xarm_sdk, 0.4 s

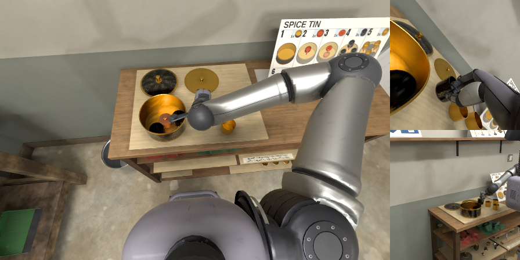R 457 -57 99, 25 -6 -97, 95 -19 26, 0, tips 13 32 104, 19 46 105, 6 44 106, -8 34 50. Base. Head -5 64. Camera 113 -7 594, 44 -4 -90, -9 -100 0
arm.set_servo_cartesian([457.4, -57.4, 98.5, 165.0, 0.3, 78.4])
arm.set_gripper_position(0)
arm.move_thumb(13.2, 32.3, 104.2)
arm.move_index(19.5, 45.7, 105.0)
arm.move_middle(6.0, 44.0, 106.0)
arm.move_ring(-8.2, 34.1, 50.4)
base.move(0.0, 0.0, 0.0)
head.move(-5.0, 63.9)

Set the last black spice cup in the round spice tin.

arm.set_servo_cartesian([459.3, 26.3, 154.3, 165.0, 0.2, 77.9])
arm.move_thumb(13.2, 41.2, 101.2)
arm.move_index(18.8, 42.2, 103.6)
arm.move_middle(5.0, 39.0, 103.0)
arm.move_ring(-8.2, 35.1, 48.4)
head.move(-5.0, 63.8)
